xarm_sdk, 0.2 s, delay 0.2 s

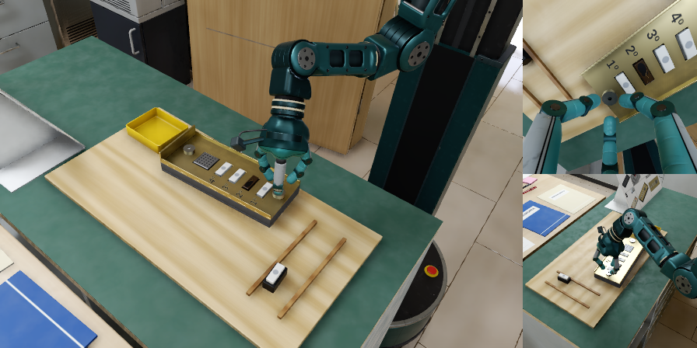R 485 -111 942, 1 0 -100, -87 -49 -1, 30, tips 0 -24 153, 20 12 153, -20 12 152. Base. Camera 1028 234 1591, -58 -42 -70, -62 78 4
arm.set_servo_cartesian([484.6, -111.3, 941.9, -179.7, 0.0, -60.6])
arm.set_gripper_position(174)
arm.move_thumb(0.0, -23.8, 152.6)
arm.move_index(20.3, 11.7, 152.8)
arm.move_middle(-20.1, 11.6, 152.5)
base.move(0.0, 0.0, 0.0)

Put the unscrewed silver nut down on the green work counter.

arm.set_servo_cartesian([484.1, -111.2, 928.7, -180.4, 0.0, -61.1])
arm.set_gripper_position(181)
arm.move_thumb(0.0, -23.5, 152.6)
arm.move_index(20.6, 12.1, 152.8)
arm.move_middle(-20.4, 12.0, 152.6)
